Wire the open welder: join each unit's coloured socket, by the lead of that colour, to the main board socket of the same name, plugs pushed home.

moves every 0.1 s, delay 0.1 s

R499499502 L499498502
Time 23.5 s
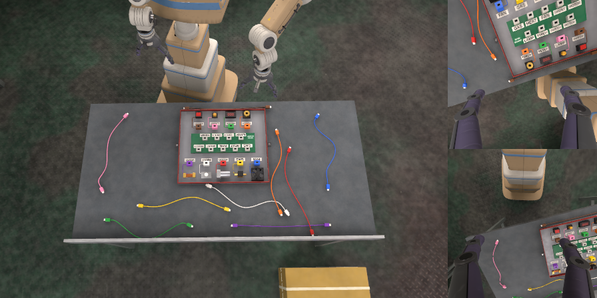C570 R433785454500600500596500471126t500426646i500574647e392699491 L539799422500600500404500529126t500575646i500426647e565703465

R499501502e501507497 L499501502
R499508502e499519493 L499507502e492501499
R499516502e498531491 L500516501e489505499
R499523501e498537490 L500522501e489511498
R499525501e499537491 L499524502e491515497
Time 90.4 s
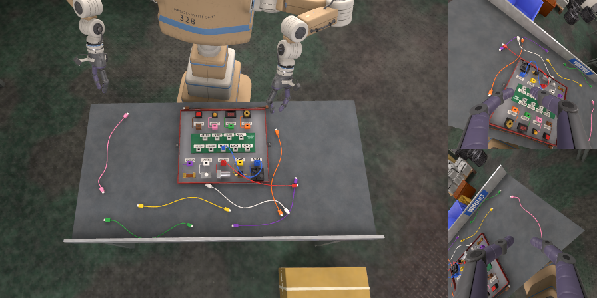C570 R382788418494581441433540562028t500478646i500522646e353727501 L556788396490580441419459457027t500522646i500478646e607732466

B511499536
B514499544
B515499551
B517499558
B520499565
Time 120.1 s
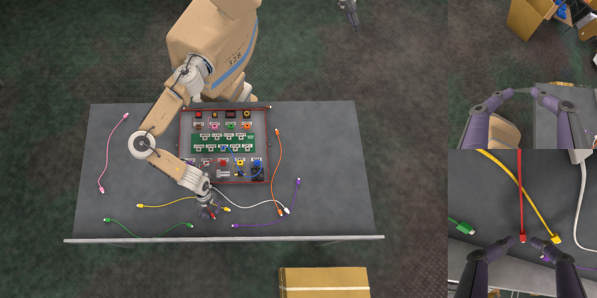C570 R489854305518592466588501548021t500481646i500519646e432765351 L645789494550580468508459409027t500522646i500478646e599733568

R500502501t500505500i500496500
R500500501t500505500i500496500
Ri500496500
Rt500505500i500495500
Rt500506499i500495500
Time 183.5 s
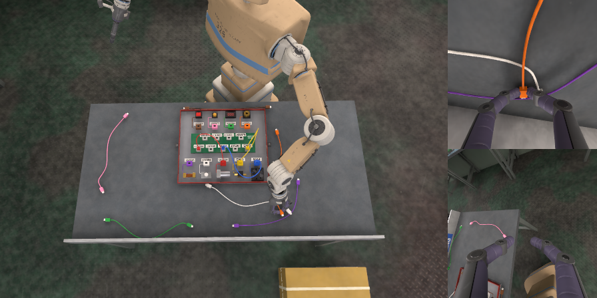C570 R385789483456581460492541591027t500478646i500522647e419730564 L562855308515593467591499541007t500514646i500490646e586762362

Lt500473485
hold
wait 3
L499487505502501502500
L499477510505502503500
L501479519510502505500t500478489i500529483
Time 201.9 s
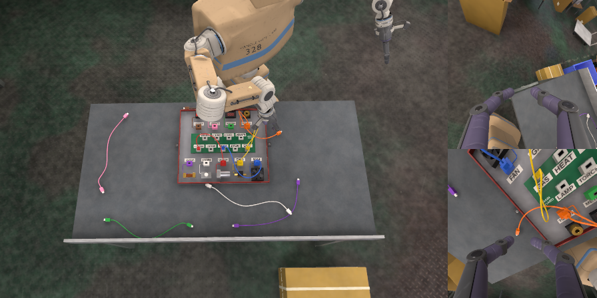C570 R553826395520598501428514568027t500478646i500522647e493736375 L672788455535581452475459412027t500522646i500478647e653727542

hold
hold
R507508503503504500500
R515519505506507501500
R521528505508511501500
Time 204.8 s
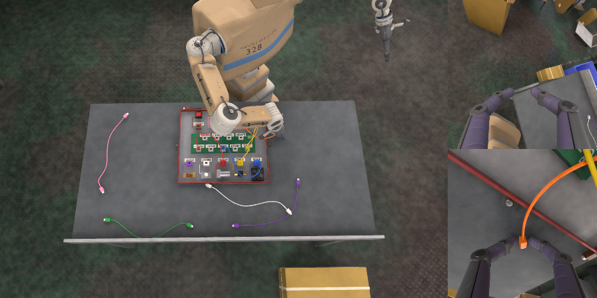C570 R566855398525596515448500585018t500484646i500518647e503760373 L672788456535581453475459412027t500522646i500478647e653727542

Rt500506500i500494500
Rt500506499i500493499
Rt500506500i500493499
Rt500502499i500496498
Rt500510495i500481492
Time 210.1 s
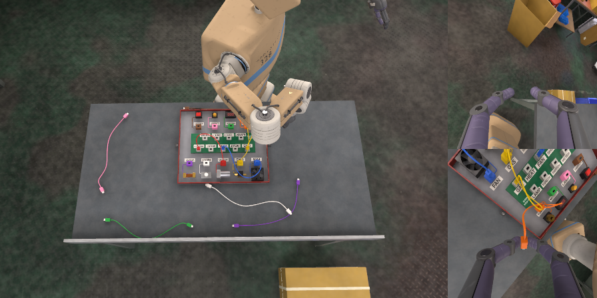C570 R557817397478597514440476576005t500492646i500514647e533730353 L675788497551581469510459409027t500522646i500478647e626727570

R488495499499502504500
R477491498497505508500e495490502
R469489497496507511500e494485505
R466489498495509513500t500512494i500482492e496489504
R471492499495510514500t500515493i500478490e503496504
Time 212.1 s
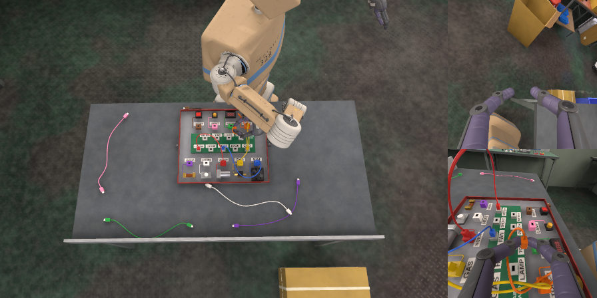C570 R512836393416554510510498599005t500492645i500514647e551756357 L675788497550581469510459409027t500522646i500478647e626727569

R486505491498501503500t500521489i500468482
R495501497t500515492i500475488
Rt500511495i500481492
hold
hold
hold
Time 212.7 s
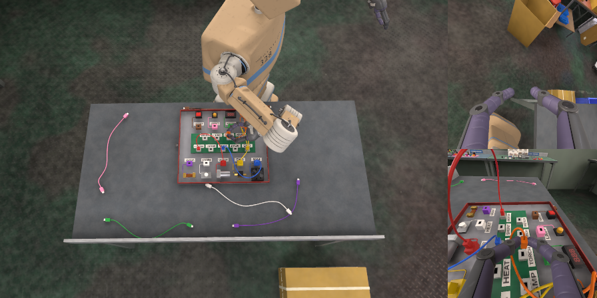C570 R509838391415551510511500599005t500492646i500514647e549758356 L676788497550581469510459409027t500522646i500478647e626727569

R503508500500498500500
R506516500500496500500
R503515500
R498510500
R496506500
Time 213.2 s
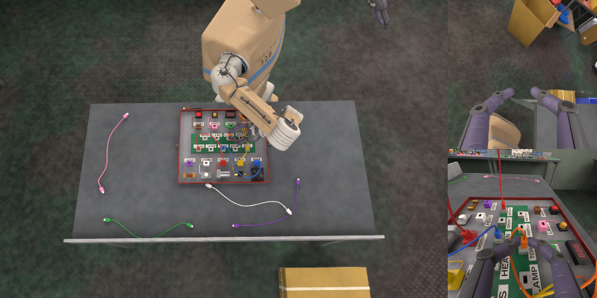C570 R511844390414551507508500600005t500492646i500514647e553763359 L676788497550581469510459409027t500522646i500478647e626727569

R496505501
R497504501
R497503500
R498504500
R498505500
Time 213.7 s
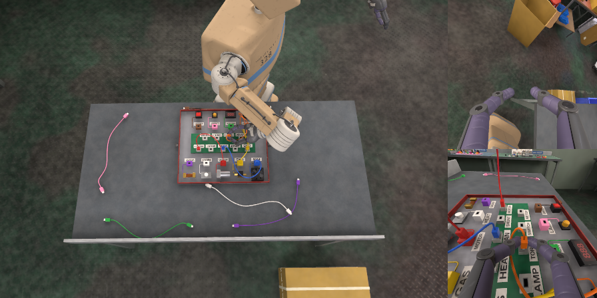C570 R509846391414551507508500600005t500492646i500514647e553765360 L676788497550581469510459409027t500522646i500478647e626727569

R499506500t500513493i500479490
R500507500t500516492i500475488
R499508500t500518490i500471485
R499508500t500521489i500468482
Rt500523487i500465479
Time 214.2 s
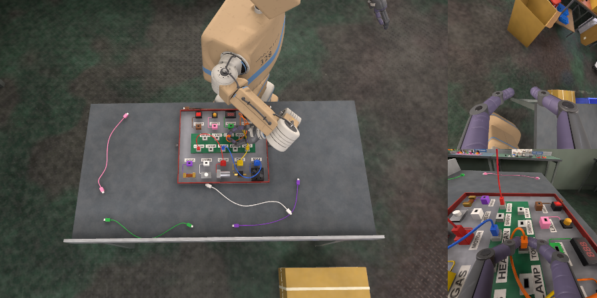C570 R509848391414550507508500600005t500492645i500513646e553767360 L676788497550581469510459409027t500522646i500478647e626727569

Rt500525485i500462476
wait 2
R499502500t500522487i500466479
R499500500t500508495i500481491
R499499501t500492500i500501499
R499499501t500486501i500508500
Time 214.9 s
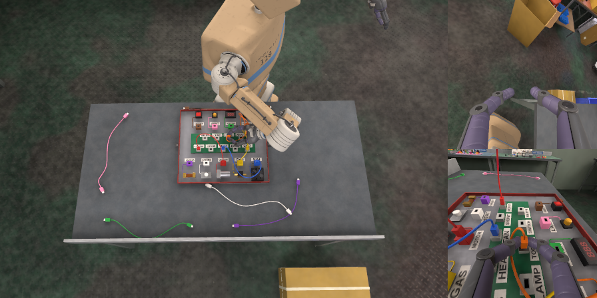C570 R509848391414551507508499600005t500491645i500513646e553767360 L675788497550581469510459409027t500522646i500478647e626727569

R499499501t500486501i500510501
R500497501t500488501i500510501
R506487500500500498500t500492501i500504501
R513475499500500496500
R520464498499500491500i500499500e493458495
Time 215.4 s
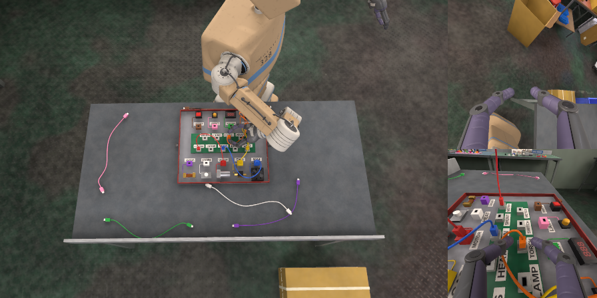C570 R512845391416553507508499600031t500475646i500523647e552762359 L676788497550581469510459409027t500522646i500478647e626727569

R524456498499500486500t500499500e485445493
R521451498499500483500t500500501
R516451498498500482500t500503500
R515454494496501482500t500504500e462443497
R515461489495503483500e461450502
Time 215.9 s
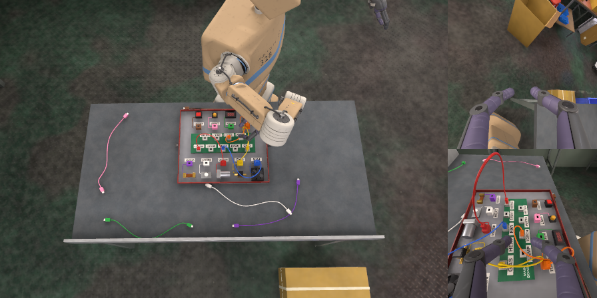C570 R523821390434575505507500600031t500475647i500522647e537732355 L675788497550581469510459409027t500522646i500478647e626727569

R519470484494506484500e463465501
R523479478493508485500e470478500
R524489474492508485500e477484502
R525496472492508485500e481488502
R523502470492508485500
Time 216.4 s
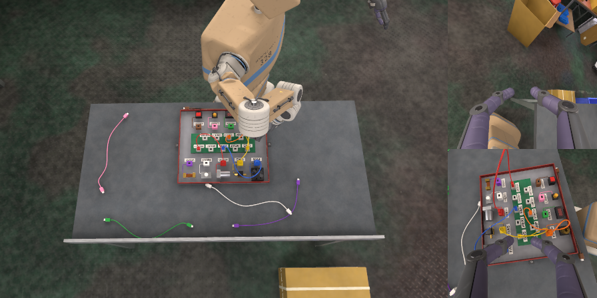C570 R535810380458591501519508598028t500477646i500522647e523720355 L675788497550581469510459409027t500522646i500478647e626727569

R522506467492508484500
R520511464492508484500
R519514461491509484500
R516518460491509484500
R515520460491509484500
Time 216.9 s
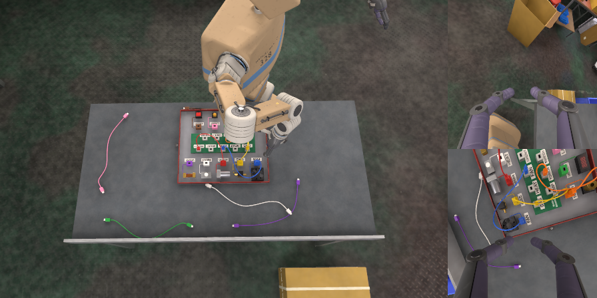C570 R549816360487599491539513591028t500477646i500522647e511725349 L675788497550581469510459409027t500522646i500478647e626727569

R515521459491509484500
R514522460491509485500e484529486
R514522461491509484500e484534487
R514521462491509484500e484536489
R514521463491509484500e482539490
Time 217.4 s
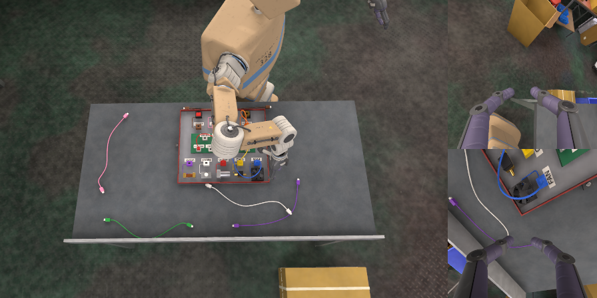C570 R558827338511597477557512581028t500477646i500522647e501741342 L675788497550581469510459409027t500522646i500478647e626727569

R514521464491510484500e484537493
R513520466490510484500e486532496
R512519468490509485500
R512517469490509485500
R511516471491509485500e492521500
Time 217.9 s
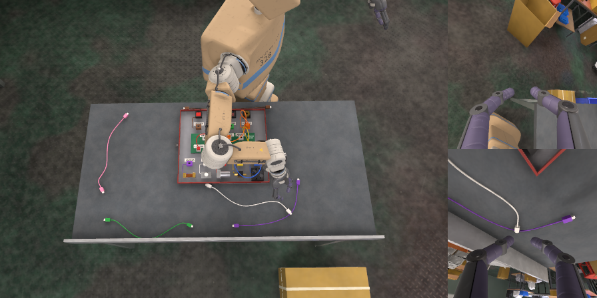C570 R566838319531586459573506568028t500477646i500522647e495756340 L675788496551581469510459409027t500522646i500478647e626727569

R509513476492508487500
R506509482493506490500
R503505491
hold
hold
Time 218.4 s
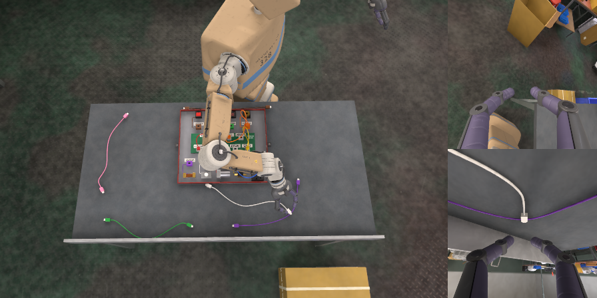C570 R570843308539575447580500560028t500477646i500522647e494761340 L675788496551581469510459409027t500522646i500478647e626727569

hold
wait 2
R500498501
R501498502
hold
hold
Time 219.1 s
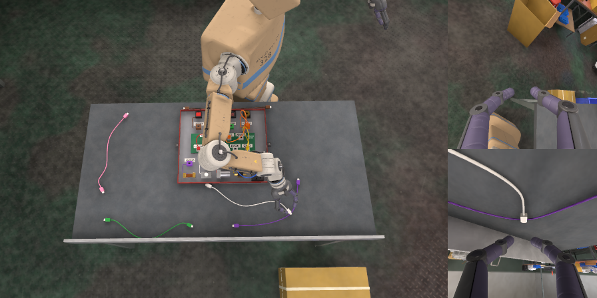C570 R571843309539575447580500560028t500477646i500522647e494761340 L675788496551581469510459409027t500522646i500478647e626727569

hold
R499503500503498502500
R500509500507496505500
R500511500508494506500
R500512500508494506500
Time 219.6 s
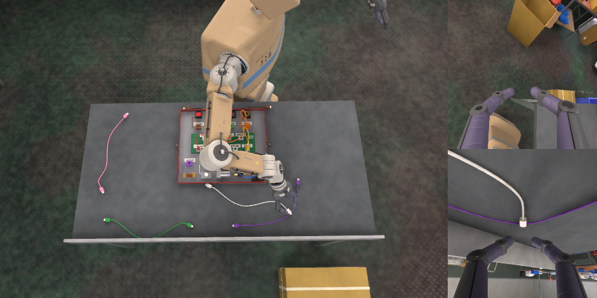C570 R571847309538581455577500564028t500477646i500522647e496761340 L675788496551581469510459409027t500522646i500478647e626727569

R499515500505497504500
R500517501t500506500i500495500
R499514501
R499508501t500506500i500495500
R499503501t500506500i500495500
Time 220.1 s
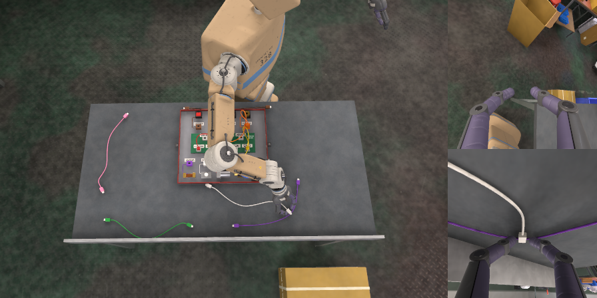C570 R571855309536584459575500566018t500483646i500518647e499763339 L675788496551581469510459409027t500522646i500478647e626727569

Rt500506500i500495500
Rt500506500i500495500
R500500501t500507499i500495500
Rt500504498i500498499
Rt500513494i500484493
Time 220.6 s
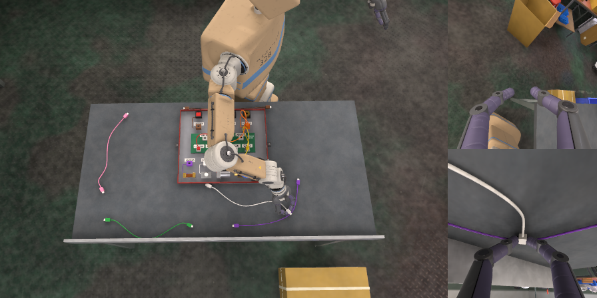C570 R570855308536584459575500566011t500486647i500514647e499763339 L675788497551581469510459409027t500522646i500478647e626727569

Rt500522488i500470483
Rt500529484i500462475
R500497501500499500500
R503487500499498500500t500527485i500463476
R509474498497497501500t500524487i500466479
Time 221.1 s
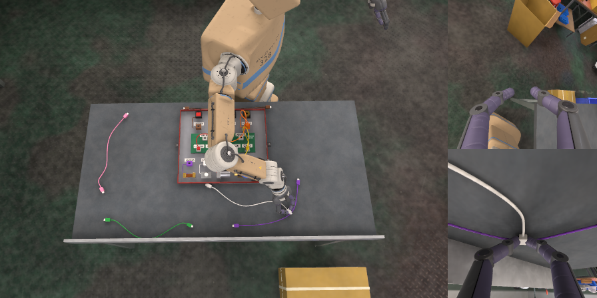C570 R571854308536584459574501567007t500489646i500512646e499763339 L675788496551581469510459409027t500522646i500478647e626727569

R519465495493493502500t500518491i500473486
R529462493489490503500t500513494i500480490e522484499
R534464491487488504500t500512495i500482492
R535468490487488505500
R535469491487488505500
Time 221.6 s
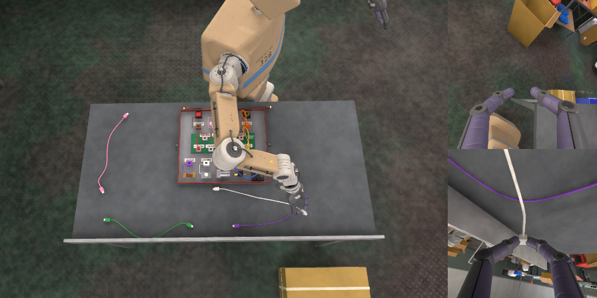C570 R586836304539578451560518578008t500488646i500513646e509756340 L675788497551581469510459409027t500522646i500478647e626727569

R535470491487488505500
R535470492487488504500
R535470492487488505500
R535471492486488505500e530487510
R535471493486488505500
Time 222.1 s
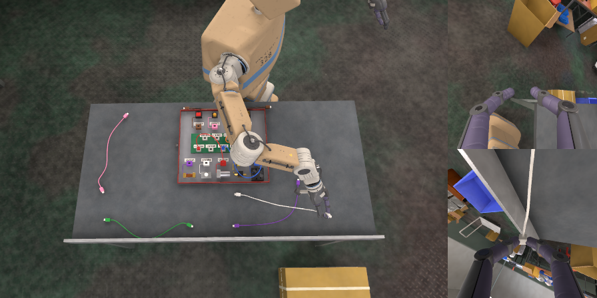C570 R606821299544569443539542582008t500488646i500513646e523750343 L675788497551581469510459409027t500522646i500478647e626727569

R534471494486489505500t500514494i500479490
R533472495486489506500t500513494i500481491
R532474496486489507500e528501512
R530475497486489507500e527500513
R529477497486490507500t500514494i500479490e527499516
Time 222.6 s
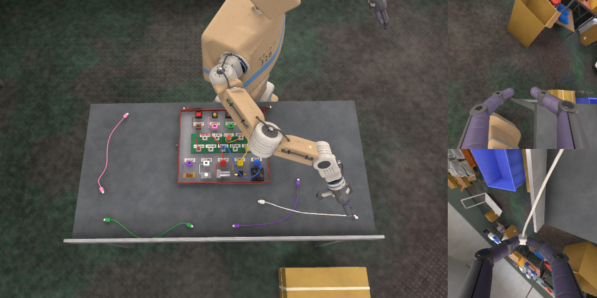C570 R624807296549560437516565574008t500488646i500513646e537747349 L675788497551581469510459409027t500522646i500478647e626727569

R529475497487490506500t500513494i500481491e526502515
R523481498489491505500t500515493i500477489e521504512
R516485499491493504500t500513494i500481491e516503510
R508491500e510503507
hold
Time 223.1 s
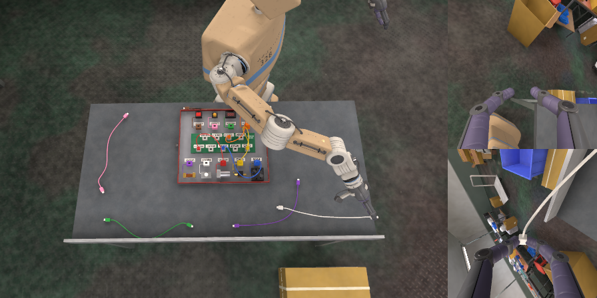C570 R636798294553553434500578563008t500488646i500513646e546747355 L675788497551581469510459409027t500522646i500478647e626727570

Rt500512495
hold
hold
hold
R497499500
R497500500
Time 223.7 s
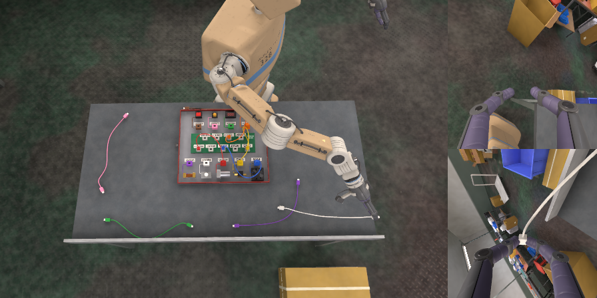C570 R636798294554553434501578563008t500488646i500513646e546747355 L675788497551581469510459409027t500522646i500478647e626727570

hold
R498499501
hold
hold
B497500497
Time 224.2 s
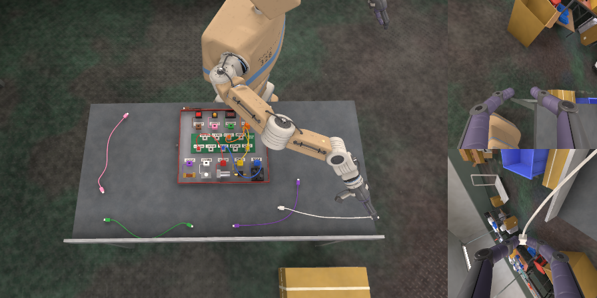C570 R636798294553553434501578563008t500488646i500513646e545747355 L675788497550581469510459409027t500522646i500478647e626727570

B489500487
B476501473
B464503459
B454504448
B444505437
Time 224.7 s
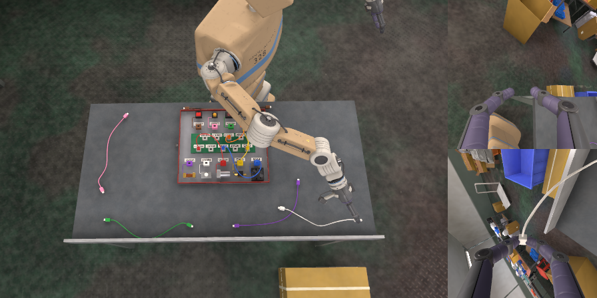C570 R615798292548553430505578562008t500488646i500513646e528746359 L669788491548581466503459409027t500522646i500478647e624727568

B438505430
B437505429
B437506428
B439506430
B442505433
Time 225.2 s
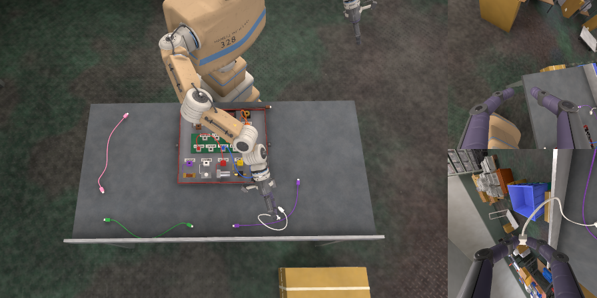C570 R532798298527553420522578559008t500488646i500513646e464747390 L640788474537581454478459411027t500522646i500478647e618727560

B450504443
B460503454
R501500500500500501500 B470502466
R501499500 B483501481
hold
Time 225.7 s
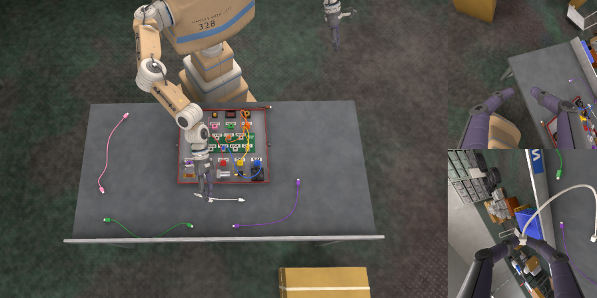C570 R483798314513553416532578554008t500488646i500513646e436747412 L620788469528581448463459417027t500522646i500478647e614727556

hold
hold
hold
hold
hold
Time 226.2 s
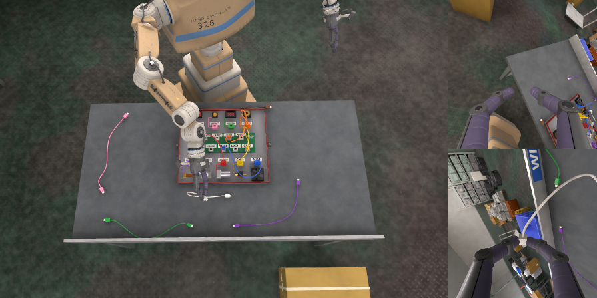C570 R483798314512553416532578554008t500488646i500513646e435747412 L620788468528581448462459417027t500522646i500478647e614727557

hold
hold
hold
hold
R500499504499498504500
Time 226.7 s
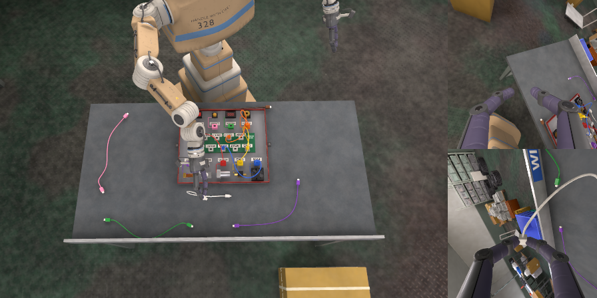C570 R483798314512553416532578554008t500488646i500513646e436747412 L620788469528581448462459417027t500522646i500478647e614727557

R503500507499495509500
R506502509498493513500e508502500
R507503511498492516500e507503501
R507504512498491517500e507502501 L499498501
R506505513498490517500e506500501
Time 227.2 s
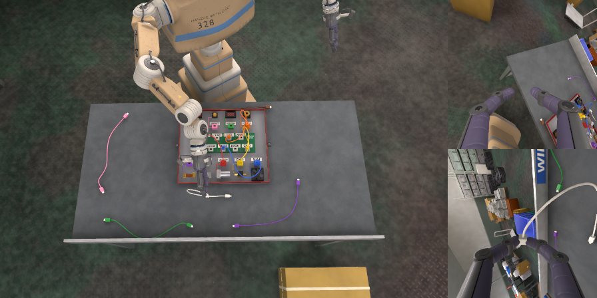C570 R485800318511553416509584554008t500488646i500513646e437746413 L620788469528581448462459417027t500522646i500478647e614727557

R504507515498491517500e505502500
R503508516498491517500e505502499
R502510517499491517500e503504499
R500512519499491517500e503503499
R499513520500492517500e504502500
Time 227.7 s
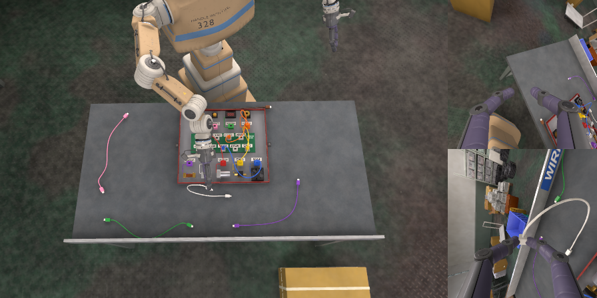C570 R488805326508553416473583549008t500488646i500513646e437746413 L620788469528581448462459417027t500522646i500478647e614727557

R498513520500492518500e506502500
R498514520499491518500e504505499
R498516520499491517500e503506500
R497516520500491517500e505506499
R497516521500491517500e505507499
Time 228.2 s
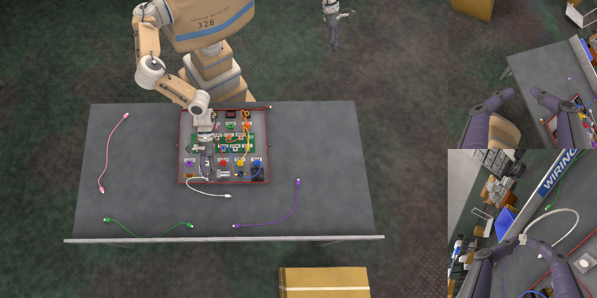C570 R487813336505554416441569541008t500488646i500513646e438747413 L620788469528581448462459417027t500522646i500478647e614727557

R496516521500491517500e503510498
R496517521500491517500
R496517521500491517500
R497516520500491517500e509509500
R496517521500490517500e505512499
